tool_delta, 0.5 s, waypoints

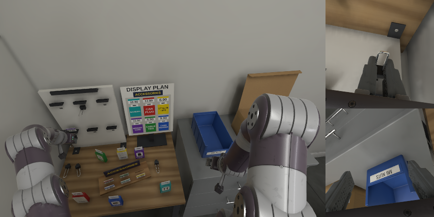R 254 678 352, 13 88 45, -96 0 27, 94. L -517 766 547, -6 87 49, -99 0 -13, 16. Base. Camera 1653, 0 68 73, 100 0 0

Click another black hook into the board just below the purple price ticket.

R500500500 L481500508500500500484 B500500500
